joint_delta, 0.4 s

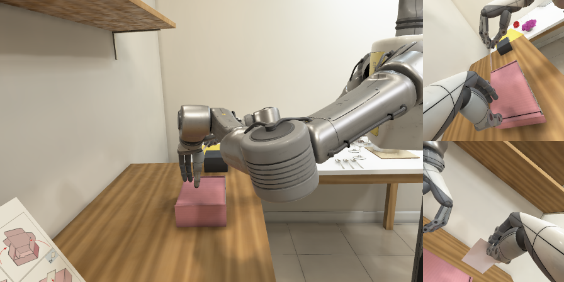R joints 31 25 -53 116 -26 -61 62, 641 -3 219, 67 20 -72, 69 21 70, 0, tips 17 43 134, 25 55 135, 7 55 135, -11 51 130. L joints 47 61 -52 117 69 -55 7, 616 187 151, 1 -1 -100, -58 82 -1, 32, tips 15 -27 134, 25 -74 135, 6 -77 135, -11 -76 131. Torso joints 795. Base. Camera 265 968 489, 34 -91 -25, -94 -34 -5

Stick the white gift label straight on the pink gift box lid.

R542404472408461493511500t499514495i498491496m499493497r500500500 L510531509455624507336498t500500500i500501500m500503500r500503500 B500500500
